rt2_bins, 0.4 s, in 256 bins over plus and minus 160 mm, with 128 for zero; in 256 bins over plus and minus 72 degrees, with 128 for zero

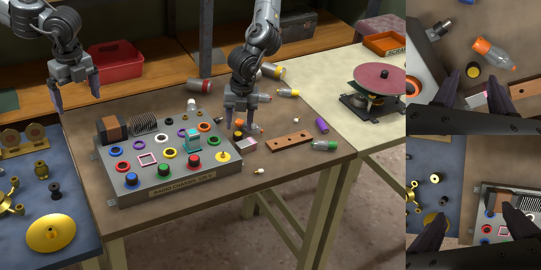R 135 -150 199, 0 0 -100, -29 96 0, 94. L 234 276 56, 0 0 -100, 51 86 0, 48. Base. Camera 1128 -274 880, -69 34 -64, 42 91 2

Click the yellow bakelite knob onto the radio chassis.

0 128 128 128 128 128 128 0 128 128 117 128 128 128 126 128 128 128
